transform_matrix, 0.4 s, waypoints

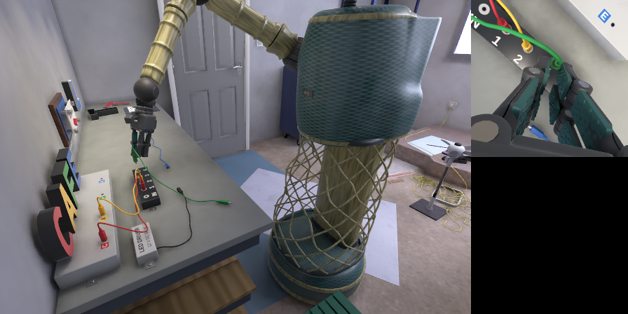R 849 -163 132, 31 16 -94, 46 -89 0, 12. Base. Camera 865 716 516, -38 -80 -46, -90 44 -2
matrix: 0.831 0.464 0.306 0.849 0.437 -0.886 0.157 -0.163 0.344 0.003 -0.939 0.132; gripper: 0.012
base: 0.000 0.000 0.000

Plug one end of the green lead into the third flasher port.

matrix: 0.832 0.456 0.314 0.848 0.430 -0.890 0.153 -0.163 0.349 0.008 -0.937 0.084; gripper: 0.000
